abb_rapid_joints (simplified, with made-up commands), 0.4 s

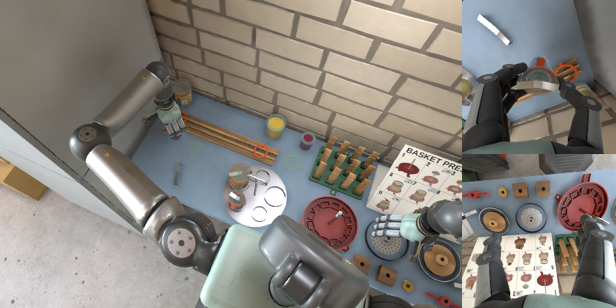R joints 142 62 -127 141 -80 22 73, 351 -290 268, -1 0 -100, 0 100 0, 126, tips 0 -75 145, 23 74 147, 0 74 147, -23 74 147. L joints 113 76 -121 90 -82 5 -21, 460 545 156, -1 0 -100, 57 82 0, 58, tips 0 37 145, 23 -28 146, 0 -39 147, -23 -27 146. Torso joints 781. Base. Camera -22 76 1291, 37 18 -91, 41 -91 -1
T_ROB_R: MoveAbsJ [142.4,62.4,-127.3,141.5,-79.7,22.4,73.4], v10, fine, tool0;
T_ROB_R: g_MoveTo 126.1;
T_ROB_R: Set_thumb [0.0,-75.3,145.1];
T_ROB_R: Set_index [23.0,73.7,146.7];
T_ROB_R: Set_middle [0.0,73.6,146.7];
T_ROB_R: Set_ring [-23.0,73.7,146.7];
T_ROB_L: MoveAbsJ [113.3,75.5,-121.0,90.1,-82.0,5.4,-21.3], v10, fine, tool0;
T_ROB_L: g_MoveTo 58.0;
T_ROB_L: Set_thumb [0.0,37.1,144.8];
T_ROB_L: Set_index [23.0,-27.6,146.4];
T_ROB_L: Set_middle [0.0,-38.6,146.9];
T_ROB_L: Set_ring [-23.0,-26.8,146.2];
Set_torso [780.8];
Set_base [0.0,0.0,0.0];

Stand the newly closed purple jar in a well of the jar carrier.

T_ROB_R: MoveAbsJ [142.5,62.5,-127.2,141.6,-79.8,22.5,73.4], v10, fine, tool0;
T_ROB_L: MoveAbsJ [111.8,68.5,-119.7,101.3,-79.5,5.7,-8.1], v300, fine, tool0;
T_ROB_L: g_MoveTo 43.5;
T_ROB_L: Set_thumb [0.0,24.0,142.1];
T_ROB_L: Set_index [23.0,-22.2,145.4];
T_ROB_L: Set_middle [0.0,-26.9,145.5];
T_ROB_L: Set_ring [-23.0,-22.5,145.3];
